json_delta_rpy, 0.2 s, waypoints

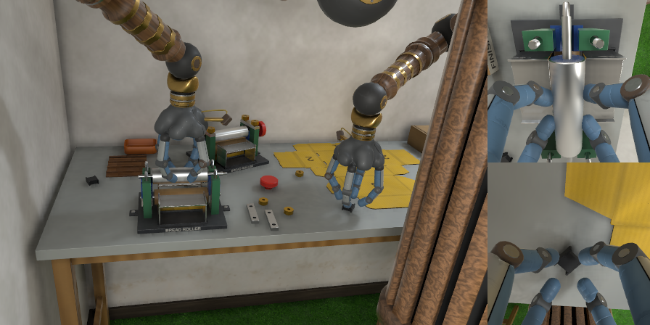R 346 -32 39, 0 0 -100, -77 -64 0, 41, tips 0 -31 179, 31 0 179, 0 30 179, -30 0 179. L 458 424 117, 0 3 -100, -82 -57 -2, 47, tips 0 35 177, 32 -6 176, 5 -32 176, -31 5 176. Base. Camera -489 649 594, 84 -35 -41, -36 -93 6

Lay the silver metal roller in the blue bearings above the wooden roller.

{"right": {"position": {"x": 1.2, "y": -0.1, "z": -6.4}, "rotation": {"roll": -0.1, "pitch": 0.1, "yaw": 0.5}, "thumb": {"thumb_x": 0.0, "thumb_y": 0.2, "thumb_z": 0.1}, "index": {"index_x": 0.3, "index_y": 0.0, "index_z": 0.1}, "middle": {"middle_x": 0.0, "middle_y": 0.3, "middle_z": 0.1}, "ring": {"ring_x": -0.4, "ring_y": 0.0, "ring_z": 0.1}}, "left": {"position": {"x": 0.7, "y": -1.1, "z": -8.0}, "rotation": {"roll": 0.6, "pitch": -0.3, "yaw": 0.0}, "grip": 0.17, "thumb": {"thumb_x": 2.0, "thumb_y": -23.0, "thumb_z": -12.0}, "index": {"index_x": -27.0, "index_y": 24.1, "index_z": -16.1}, "middle": {"middle_x": -22.6, "middle_y": 28.2, "middle_z": -16.2}, "ring": {"ring_x": 28.2, "ring_y": -22.9, "ring_z": -17.2}}, "base": {"forward": 0.1, "left": 0.0, "turn_left": 0.0}}
